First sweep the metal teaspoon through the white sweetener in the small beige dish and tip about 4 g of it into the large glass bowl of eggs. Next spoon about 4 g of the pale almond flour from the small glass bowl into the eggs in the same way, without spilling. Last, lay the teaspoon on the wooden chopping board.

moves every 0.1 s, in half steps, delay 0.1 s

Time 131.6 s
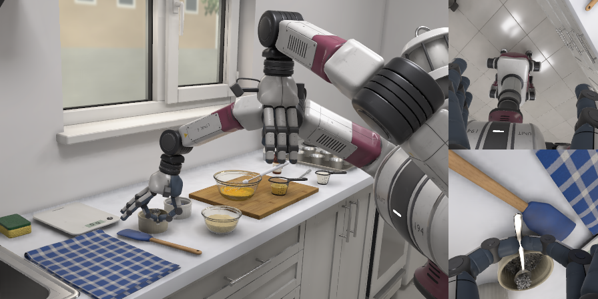C513 R454631564476597501405477478000t500487629i523591638m500505632r477591638e534544530 L524558488500600500489500599126t500576645i523426647m500426647r477426647e560524421

R510494497521488505500
R506496499513494502500
hold
R502500499
R500500500500500500500
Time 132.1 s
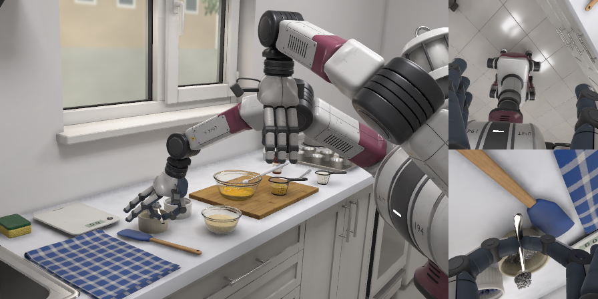C513 R457630563472595513409478466000t500487629i523591638m500505632r477591638e537541522 L524558488499600500489500599126t500576645i523426647m500426647r477426647e560524421

hold
R500500500
hold
R503494501499500503500
R505486504499502507500
R508474507499504510500
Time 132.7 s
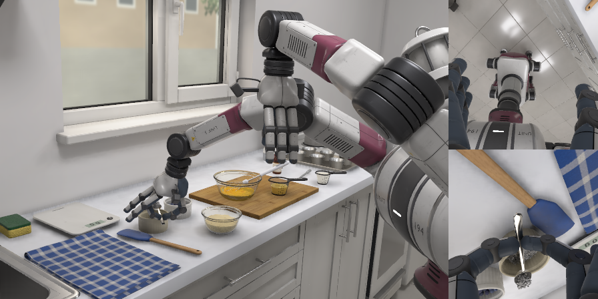C513 R457630563471595513409477466000t500487629i523591638m500505632r477591638e537541522 L524558488499600500489500599126t500576645i523426647m500426647r477426647e560524421

R513468511499504512500
R518464517500506513500
R524466523500508513500e530456509
R534472534500512509500e529458512
R545480541498516505500
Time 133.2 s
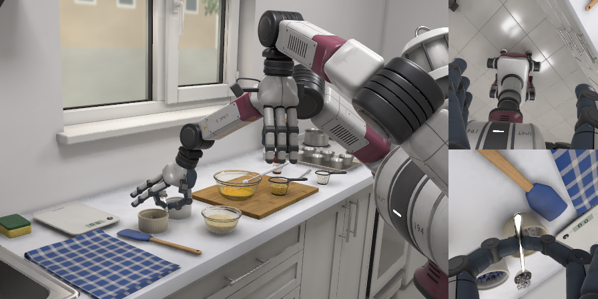C513 R460621567462591514410467470000t500487629i523591638m500505632r477591638e543532522 L524558488499600500489500599126t500576645i523426647m500426647r477426647e560524421

R552484549500520504500
R555488555499522503500
R556490556501522502500
R556490556501520502500
R555492555500520500500e517480518
